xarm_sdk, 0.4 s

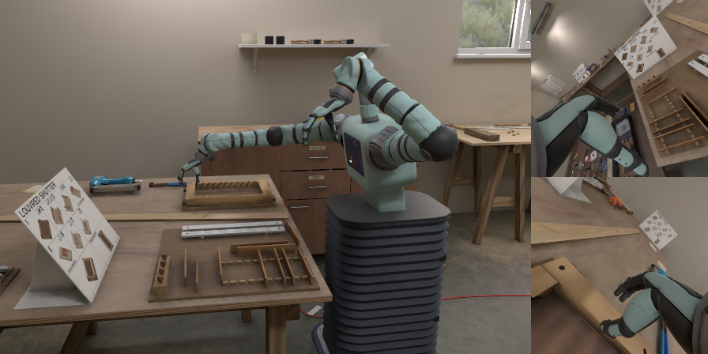R 723 -339 876, 0 1 -100, 100 1 0, 43, tips 13 11 104, 20 67 105, 5 67 105. L 342 374 1200, 0 0 -100, -94 -34 1, 81, tips 13 10 103, 18 -89 104, 3 -90 105. Base. Camera 657 1542 1441, -13 -95 -28, -99 14 0
right.set_servo_cartesian([722.7, -339.0, 876.0, 180.0, -0.7, 90.4])
right.set_gripper_position(457)
right.move_thumb(13.1, 11.2, 104.3)
right.move_index(20.1, 67.2, 105.3)
right.move_middle(5.1, 67.0, 105.2)
left.set_servo_cartesian([342.5, 374.2, 1199.9, 179.7, -0.1, -70.2])
left.set_gripper_position(850)
left.move_thumb(12.7, 10.3, 103.3)
left.move_index(17.8, -89.1, 104.3)
left.move_middle(3.4, -89.5, 105.2)
base.move(0.0, 0.0, 0.0)

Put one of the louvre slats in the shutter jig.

right.set_servo_cartesian([711.2, -325.0, 909.9, 180.0, -0.7, 90.4])
right.set_gripper_position(192)
right.move_thumb(13.2, 24.3, 104.4)
right.move_index(20.1, 54.0, 105.4)
right.move_middle(5.1, 53.8, 105.3)
left.set_servo_cartesian([342.5, 374.1, 1199.9, 179.7, -0.1, -70.2])
base.move(-0.1, -0.2, 0.0)
